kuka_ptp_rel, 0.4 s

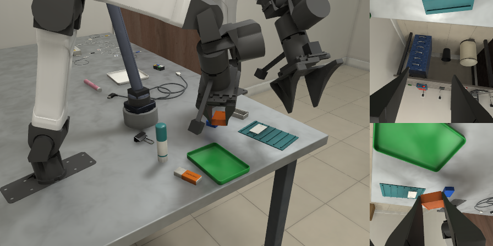R joints 50 17 92 58 62 -68, 276 24 96, -23 46 -86, -86 -51 -4, 35. L joints 20 -7 117 30 90 1, 396 173 123, 60 -23 -77, 34 94 -1, 72. Camera 684 -465 440, -64 60 -48, 69 72 -2

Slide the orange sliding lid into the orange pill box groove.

R: PTP_REL {A1 -2.51, A2 11.76, A3 -10.48, A4 10.96, A5 -5.36, A6 -23.71}
R: GRIP(24.2)
L: PTP_REL {A1 -0.07, A2 0.06, A3 -0.02, A4 -0.16, A5 0.00, A6 -0.42}
